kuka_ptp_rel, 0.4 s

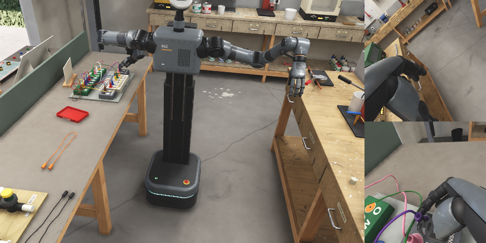R joints -35 80 -121 101 -29 -78 -38, -326 -499 73, 32 -68 -66, -95 -22 -23, 1, tips 15 35 123, 25 58 125, 6 45 63, -14 43 56. L joints -30 65 65 106 86 -92 -12, 332 636 358, 0 0 -100, -100 0 0, 96, tips 17 13 122, 29 -106 123, 6 -107 125, -18 -107 121. Torso joints 755. Base. Camera 1765 230 1057, -82 -9 -56, -14 99 5

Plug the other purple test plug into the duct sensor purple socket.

R: GRIP(0.0)
R: SET_thumb({thumb_x -0.1, thumb_y 1.3, thumb_z -0.1})
